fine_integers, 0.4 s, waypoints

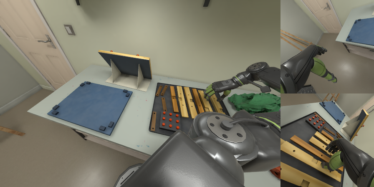R 103 -639 117, -1 0 -100, 73 68 -1, 47, tips 15 16 125, 21 78 125, 4 78 125, -12 78 122, -27 80 109. L 403 380 422, 0 0 -100, -100 0 0, 96, tips 15 12 123, 21 -106 124, 4 -106 125, -13 -107 122, -28 -104 102. Base. Head -38 45. Camera 81 -53 549, 56 -44 -71, -62 -78 0
10289,-63943,11742,-12551,-28693,97,4682,1495,1593,12451,2131,7790,12495,393,7759,12517,-1221,7828,12157,-2726,8010,10901,40335,38023,42247,-22216,22199,-5,9600,1505,1198,12309,2111,-10565,12424,399,-10618,12530,-1254,-10692,12154,-2814,-10437,10222,0,0,0,-6698,7859

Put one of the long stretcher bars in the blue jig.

10281,-63915,11763,-12545,-28704,85,4704,1506,1575,12451,2128,7795,12492,398,7830,12507,-1218,7833,12154,-2729,8013,10899,40303,38060,42228,-22216,22189,-10,9600,1501,1195,12309,2111,-10564,12424,399,-10617,12530,-1256,-10692,12153,-2816,-10436,10222,-6919,-4730,-4,-6694,7859
